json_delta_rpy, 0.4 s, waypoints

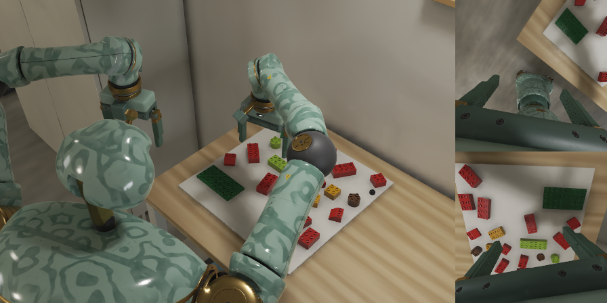R 649 -111 928, -4 1 -100, 17 99 0, 110. L 468 134 1036, 0 0 -100, 0 -100 0, 110. Base. Camera -300 -442 1822, 67 31 -67, 38 -92 -4

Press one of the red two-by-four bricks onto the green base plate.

{"right": {"position": {"x": 12.0, "y": -1.1, "z": -4.7}, "rotation": {"roll": -0.6, "pitch": -2.2, "yaw": -0.3}}, "left": {"position": {"x": -0.5, "y": -0.1, "z": 0.1}}}
